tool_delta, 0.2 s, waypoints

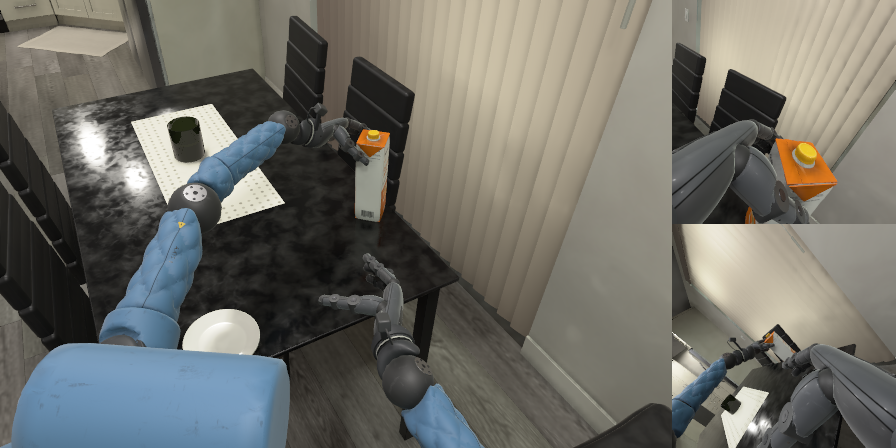R 18 640 615, -75 14 65, 66 3 76, 96, tips 17 -13 122, 29 106 123, 6 107 125, -18 107 121. L 70 640 1051, 81 56 -18, -22 0 -98, 77, tips 17 1 124, 28 -93 125, 6 -93 125, -13 -40 67. Camera 1578, 0 64 77, 100 1 0

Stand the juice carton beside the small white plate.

R499501500 L501499505500500500487t500493500i500507500m500508500r500500500
